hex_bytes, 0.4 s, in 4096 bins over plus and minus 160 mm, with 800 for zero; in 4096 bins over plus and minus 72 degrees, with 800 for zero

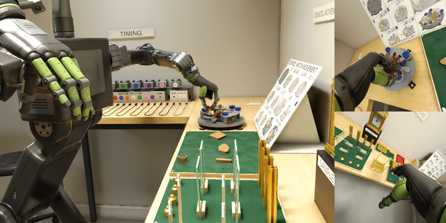R -178 90 472, 0 100 0, 93 0 -36, 96, tips 15 -12 123, 21 106 124, 4 106 125, -13 107 122, -28 104 102. L 162 271 1278, 2 100 1, -97 2 -26, 9, tips 15 -34 125, 24 -58 125, 6 -58 125, -10 -43 56, -22 -42 51. Base. Camera 344, -1 21 98, 100 5 0

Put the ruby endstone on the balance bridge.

800800800800800800000800800800800800800800800800800800800800800800813806809800800800FFF800800800800800800800800800800800800800800800800800800
